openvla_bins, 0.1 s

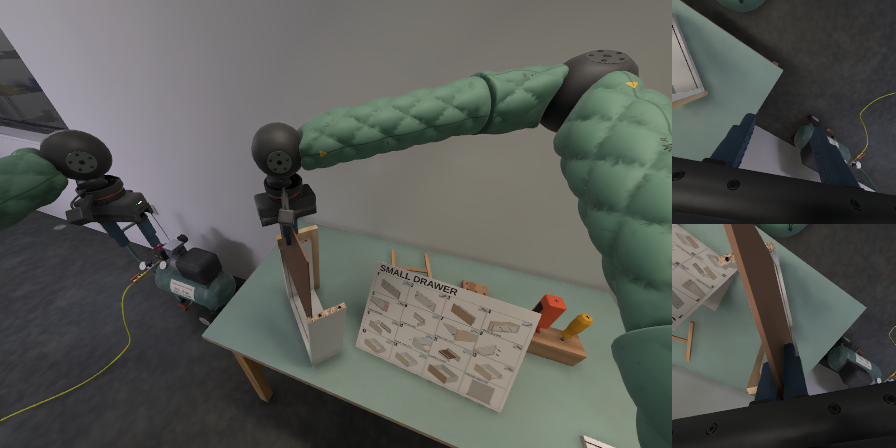R -102 32 533, -4 74 67, -91 26 -33, 3. L -465 40 556, 0 78 62, -100 0 0, 62. Base. Camera 802, 0 -78 -62

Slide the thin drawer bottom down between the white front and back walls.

127 138 138 128 128 128 1 128 128 128 128 128 128 143 128 128 128
